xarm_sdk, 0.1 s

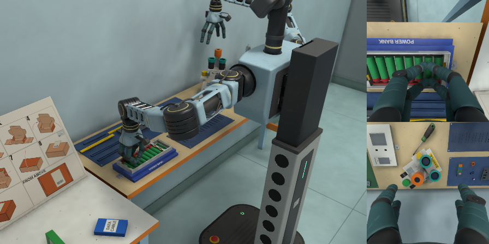R 511 -255 317, 0 0 -100, 0 100 0, 112, tips 19 -66 131, 19 66 131, -19 66 131, -19 -66 131. L 329 454 47, 0 0 -100, 0 100 0, 0, tips 18 4 131, 19 -7 132, -19 -4 131, -19 7 131. Base. Camera -564 1216 901, 56 -66 -51, -75 -66 3
right.set_servo_cartesian([511.0, -255.4, 317.3, 179.9, 0.0, -180.0])
right.set_gripper_position(850)
right.move_thumb(18.6, -65.9, 131.1)
right.move_index(18.6, 65.7, 131.2)
right.move_middle(-18.6, 65.7, 131.2)
right.move_ring(-18.6, -65.7, 131.2)
left.set_servo_cartesian([328.5, 454.5, 46.7, -179.9, 0.0, -179.8])
left.set_gripper_position(0)
left.move_thumb(18.4, 4.4, 131.0)
left.move_index(18.6, -6.5, 131.7)
left.move_middle(-18.6, -3.7, 130.6)
left.move_ring(-18.6, 7.5, 131.1)
base.move(0.0, 0.0, 0.0)

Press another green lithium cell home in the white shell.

right.set_servo_cartesian([510.9, -255.7, 317.2, 179.9, -0.1, -180.0])
left.set_servo_cartesian([328.3, 454.8, 30.1, -180.0, 0.0, -179.8])
left.move_thumb(18.4, -6.6, 125.0)
left.move_index(18.6, 12.5, 121.7)
left.move_middle(-18.6, 11.3, 121.6)
left.move_ring(-18.6, -8.5, 122.1)
base.move(0.1, 0.1, 0.0)
